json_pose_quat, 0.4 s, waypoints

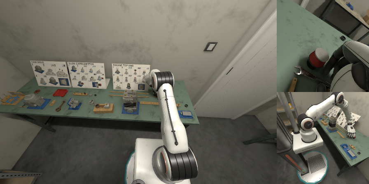R 682 -41 799, -2 -6 -100, -26 -96 6, 11, tips 24 43 155, 25 90 157, 9 61 104, -14 57 92, -31 57 82. Base. Head 3 49. Camera 20 161 1634, 65 3 -76, 5 -100 0
{"arm": {"position": [0.682, -0.041, 0.799], "rotation": [0.032, 0.991, -0.130, -0.007], "gripper": 0.011, "thumb": [0.024, 0.043, 0.155], "index": [0.025, 0.090, 0.157], "middle": [0.009, 0.061, 0.104], "ring": [-0.014, 0.057, 0.092], "little": [-0.031, 0.057, 0.082]}, "base": [0.000, 0.000, 0.000], "head": [0.053, 0.862]}

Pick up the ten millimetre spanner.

{"arm": {"position": [0.683, -0.041, 0.797], "rotation": [0.032, 0.991, -0.131, -0.007], "gripper": 0.007, "thumb": [0.025, 0.047, 0.155], "index": [0.026, 0.086, 0.157], "middle": [0.009, 0.062, 0.106], "ring": [-0.014, 0.057, 0.094], "little": [-0.031, 0.056, 0.084]}}
